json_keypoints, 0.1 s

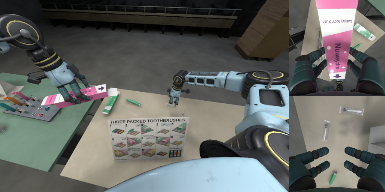R 462 -369 987, 0 3 -100, -88 47 1, 31, tips 19 -23 109, 19 23 109, -19 23 109, -19 -24 109. L 451 119 1269, -6 -17 -98, 100 -3 -5, 46, tips 19 31 131, 19 -31 131, -19 -30 130, -19 32 131. Base. Head -20 50. Camera 126 -28 1565, 60 -22 -77, -34 -94 0
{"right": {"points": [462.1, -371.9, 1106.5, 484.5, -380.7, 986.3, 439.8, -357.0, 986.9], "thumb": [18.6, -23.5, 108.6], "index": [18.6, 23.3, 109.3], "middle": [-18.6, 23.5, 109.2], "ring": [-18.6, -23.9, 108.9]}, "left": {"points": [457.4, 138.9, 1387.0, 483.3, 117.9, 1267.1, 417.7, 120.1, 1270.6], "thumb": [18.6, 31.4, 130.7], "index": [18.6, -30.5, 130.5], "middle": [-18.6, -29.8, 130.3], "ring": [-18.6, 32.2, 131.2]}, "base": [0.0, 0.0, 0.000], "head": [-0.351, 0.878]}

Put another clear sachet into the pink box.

{"right": {"points": [456.1, -438.5, 1056.6, 476.5, -453.2, 936.6, 436.8, -422.2, 936.6], "thumb": [18.5, -23.6, 108.7], "index": [18.6, 23.5, 109.4], "middle": [-18.6, 23.7, 109.7], "ring": [-18.6, -23.6, 109.5]}, "left": {"points": [457.5, 139.0, 1387.0, 476.1, 118.2, 1267.5, 425.2, 119.9, 1270.2], "thumb": [18.6, 21.8, 128.7], "index": [18.6, -16.5, 127.1], "middle": [-18.6, -15.9, 126.8], "ring": [-18.6, 18.3, 128.2]}, "base": [0.0, 0.1, 0.000], "head": [-0.349, 0.877]}
